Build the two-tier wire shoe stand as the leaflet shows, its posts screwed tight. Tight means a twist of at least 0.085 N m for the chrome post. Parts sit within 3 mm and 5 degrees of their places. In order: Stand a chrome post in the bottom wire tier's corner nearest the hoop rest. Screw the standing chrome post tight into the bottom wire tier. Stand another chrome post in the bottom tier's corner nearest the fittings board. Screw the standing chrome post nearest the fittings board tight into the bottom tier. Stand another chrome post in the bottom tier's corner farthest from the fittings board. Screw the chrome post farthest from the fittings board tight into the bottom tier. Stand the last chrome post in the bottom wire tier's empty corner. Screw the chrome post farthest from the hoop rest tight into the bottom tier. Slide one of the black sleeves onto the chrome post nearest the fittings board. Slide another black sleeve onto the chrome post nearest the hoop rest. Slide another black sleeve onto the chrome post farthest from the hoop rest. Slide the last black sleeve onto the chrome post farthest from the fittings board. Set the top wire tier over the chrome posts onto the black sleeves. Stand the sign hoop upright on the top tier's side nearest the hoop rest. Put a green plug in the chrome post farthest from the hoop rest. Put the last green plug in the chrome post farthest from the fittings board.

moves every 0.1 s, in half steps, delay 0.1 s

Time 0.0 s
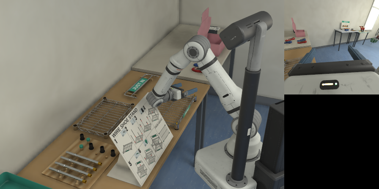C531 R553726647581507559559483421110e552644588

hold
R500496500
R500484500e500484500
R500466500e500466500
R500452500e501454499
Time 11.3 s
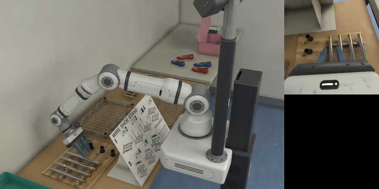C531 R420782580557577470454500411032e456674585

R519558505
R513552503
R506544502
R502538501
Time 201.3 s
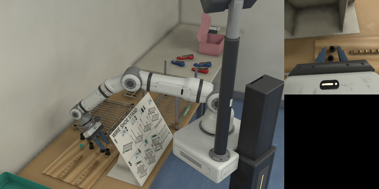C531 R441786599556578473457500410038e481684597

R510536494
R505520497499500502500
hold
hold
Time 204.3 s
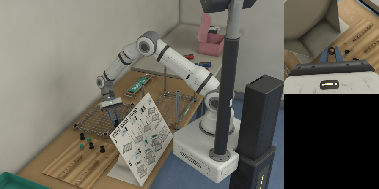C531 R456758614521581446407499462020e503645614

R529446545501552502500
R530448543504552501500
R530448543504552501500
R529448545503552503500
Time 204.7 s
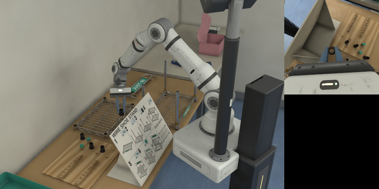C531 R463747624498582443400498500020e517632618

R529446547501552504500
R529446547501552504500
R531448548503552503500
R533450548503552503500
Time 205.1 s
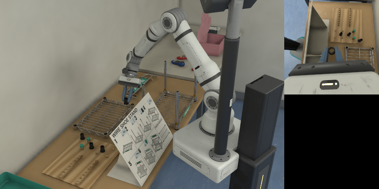C531 R469736634475583450408495538020e531620617

R532454550501552504500
R534460552499552504500
R536466553499552502500
R539472556498552501500
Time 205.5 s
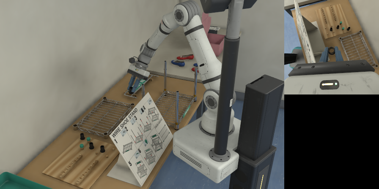C531 R476726645456582464429493570020e544612614

R540478558497552503500
R542486561495552503500
R544492561493552502500
R546496562493552502500
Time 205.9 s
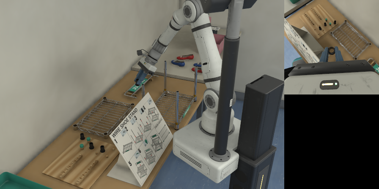C531 R484721657444581481461494592020e553608611

R550502563494552500500
R546514562494550500500
R541526554495544503500
R526540534498526501500
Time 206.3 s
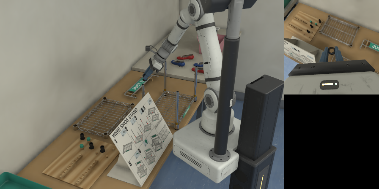C531 R494722670439579499498499600020e558607612

R511544513498512499500
R501528502
R500510500
hold
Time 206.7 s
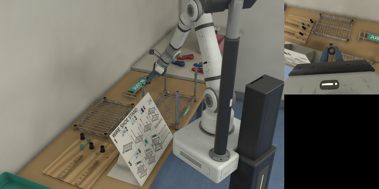C531 R498729675439579506511501599020e558610617

hold
hold
R482500499
R467502500
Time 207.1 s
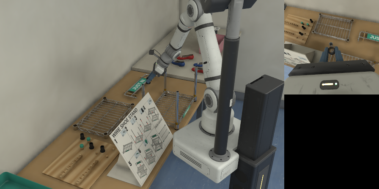C531 R498729675439579506511501599020e558610618

R461508500
R468510502
R483506502
hold
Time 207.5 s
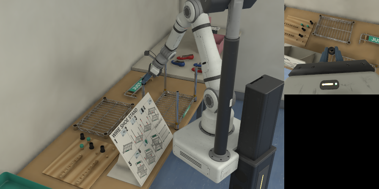C531 R491731675439579506511501599020e554612619

hold
hold
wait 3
R500500500502498501500
R500504500
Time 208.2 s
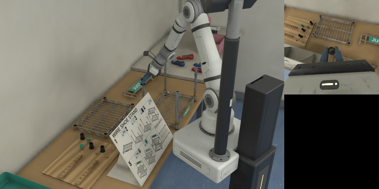C531 R490731675439579506511501599020e553612619

R500508500500500500500
R500510500
R500512500
R501512498
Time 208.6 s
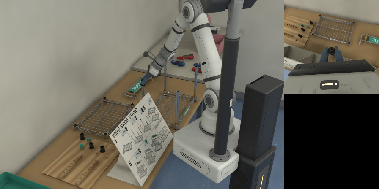C531 R490732675439579506510500599020e553613620

R500512500
R500510500
R500510500
R500510500
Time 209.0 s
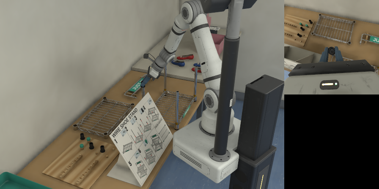C531 R490735675439579506510500599020e552614622

R500512500
R500512500
R500512500
R500510500
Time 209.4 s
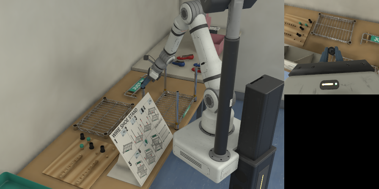C531 R490738675439579506510500599020e551615623

R500510500
R500510500
R500512500
R500512500
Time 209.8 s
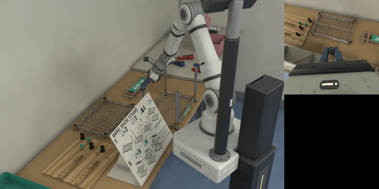C531 R490740675439579506510500599020e550616625

R500510500
R500510500
R500510500
R500512500
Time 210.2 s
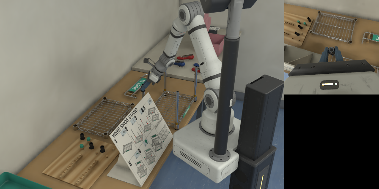C531 R490742675439579506510500599020e550617626

R500512500
R500512500
R500510500
R500510500
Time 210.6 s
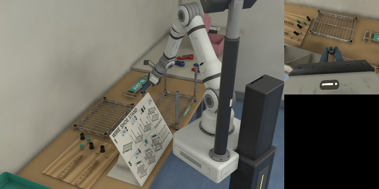C531 R490745675439579506510500599020e549619628

R500510500
R500508500
R500500500
hold
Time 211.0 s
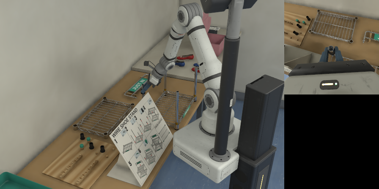C531 R490746675439579506510500599020e548620629

hold
hold
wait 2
R500500500500500500518
hold
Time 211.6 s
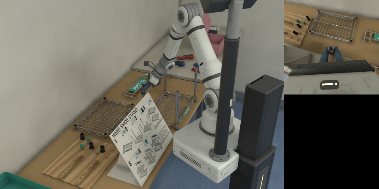C531 R490746675439579506510500599020e548619628

hold
hold
hold
hold
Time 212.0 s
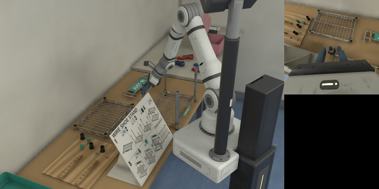C531 R490746675439579506510500599038e548619629

R509486498
R519464497
R525438498501498502500
R519420499505494503500
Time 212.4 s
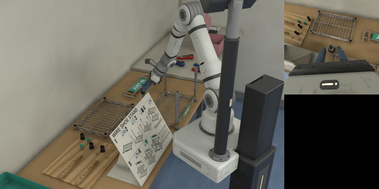C531 R492741675439579506510500599038e550617626

R492414506511488505500
R451416514517480507500
R418428513520474510500
R402442501520468510500
